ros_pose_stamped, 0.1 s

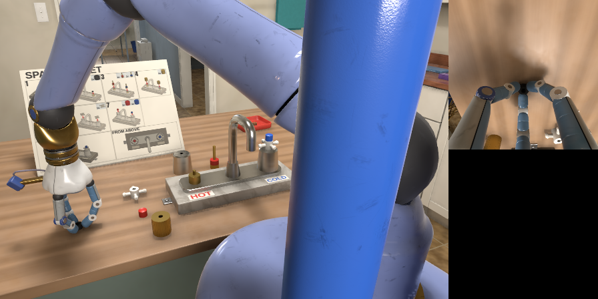R 489 335 855, 1 0 -100, 86 -51 0, 14, tips 0 -15 146, 13 8 147, -13 7 146. Base. Camera -179 263 1290, 85 -34 -41, -37 -93 -1
pose: {position: {x: 0.4890, y: 0.3350, z: 0.8548}, orientation: {x: 0.868, y: 0.496, z: 0.003, w: 0.001}}
gripper: {position: 0.0140}
thumb: {thumb_x: 0.0000, thumb_y: -0.0148, thumb_z: 0.1463}
index: {index_x: 0.0134, index_y: 0.0076, index_z: 0.1467}
middle: {middle_x: -0.0130, middle_y: 0.0072, middle_z: 0.1464}
base: {forward: 0.0000, left: 0.0000, turn_left: 0.000}

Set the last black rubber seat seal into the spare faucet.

pose: {position: {x: 0.4890, y: 0.3353, z: 0.8548}, orientation: {x: 0.868, y: 0.496, z: 0.003, w: 0.001}}
gripper: {position: 0.0003}
thumb: {thumb_x: 0.0000, thumb_y: -0.0120, thumb_z: 0.1449}
index: {index_x: 0.0082, index_y: 0.0049, index_z: 0.1443}
middle: {middle_x: -0.0084, middle_y: 0.0050, middle_z: 0.1441}
